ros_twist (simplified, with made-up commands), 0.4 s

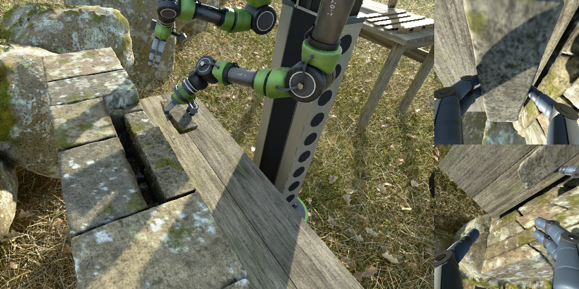R 325 -334 927, 28 -13 -95, 49 87 2, 93, tips 0 -56 145, 12 55 147, -12 54 147. L 312 -163 765, 10 -34 -94, 99 5 9, 63, tips 0 37 145, 12 -43 147, -12 -43 147. Base. Camera 620 675 1389, -38 -65 -65, -88 46 5

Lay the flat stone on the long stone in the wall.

right_twist: {linear: {x: 0.000, y: 0.001, z: 0.000}, angular: {x: 0.00, y: 0.00, z: 0.00}}
right_gripper: {position: 0.093}
right_thumb: {thumb_x: 0.000, thumb_y: 0.000, thumb_z: 0.000}
right_index: {index_x: 0.000, index_y: 0.000, index_z: 0.000}
right_middle: {middle_x: 0.000, middle_y: 0.000, middle_z: 0.000}
left_twist: {linear: {x: 0.072, y: 0.089, z: 0.190}, angular: {x: 0.00, y: -0.01, z: -0.07}}
left_gripper: {position: 0.048}
left_thumb: {thumb_x: 0.000, thumb_y: 0.000, thumb_z: 0.000}
left_index: {index_x: 0.000, index_y: 0.000, index_z: 0.000}
left_middle: {middle_x: 0.000, middle_y: 0.000, middle_z: 0.000}
cmd_vel: {linear: {x: 0.000, y: 0.000}, angular: {z: 0.000}}
